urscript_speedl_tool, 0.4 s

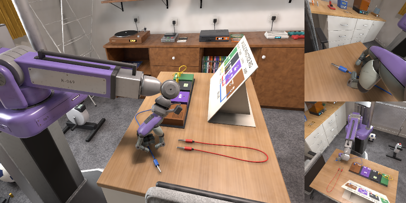R -46 515 475, 11 94 -31, -94 0 -34, 8, tips 17 29 104, 18 66 105, 6 36 87, -9 31 78, -18 32 70. Base. Camera 550, -5 54 84, 100 9 0

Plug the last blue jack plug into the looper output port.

speedl(in_tool([0.040, 0.000, 0.046, 0.00, 0.00, -0.01]), a=5)
rq_move(235)
set_thumb([0.000, 0.000, 0.000])
set_index([0.000, 0.000, 0.000])
set_middle([0.000, 0.000, 0.000])
set_ring([0.000, 0.000, 0.000])
set_little([0.000, 0.000, 0.000])
set_base([0.000, 0.000, 0.000])
